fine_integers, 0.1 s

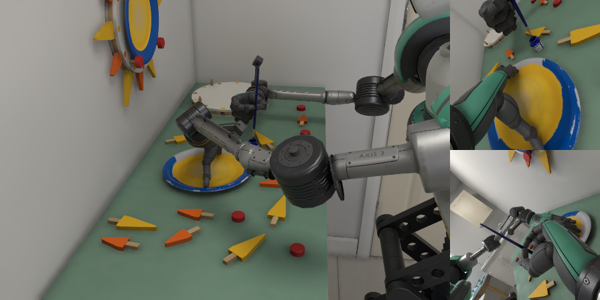R 477 -236 138, -55 83 8, 83 55 5, 0, tips 18 38 106, 19 53 108, 7 45 62, -10 43 56, -22 42 51. L 577 -134 2, 0 -1 -100, -4 100 -1, 96, tips 16 36 106, 21 -130 107, 4 -130 108, -13 -131 105, -31 -125 83. Base. Camera 331 878 603, 18 -87 -46, -98 -19 -3
47718,-23586,13811,-6971,-13867,-8251,0,1752,3819,10623,1900,5350,10787,670,4519,6236,-979,4288,5617,-2220,4152,5093,57717,-13357,237,-659,31386,-178,9600,1579,3625,10594,2103,-12974,10703,382,-13050,10816,-1264,-13106,10466,-3087,-12515,8324,0,0,0

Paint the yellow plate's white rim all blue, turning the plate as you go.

47710,-22977,15147,-6717,-14545,-7847,0,1979,5912,9483,2594,2954,8000,667,4523,6231,-985,4300,5603,-2194,4154,5089,57598,-13291,-288,-483,31439,5,9600,1462,3639,10614,2096,-12945,10696,622,-12973,10927,-1259,-13076,10499,-3112,-12536,8295,-4,0,-1
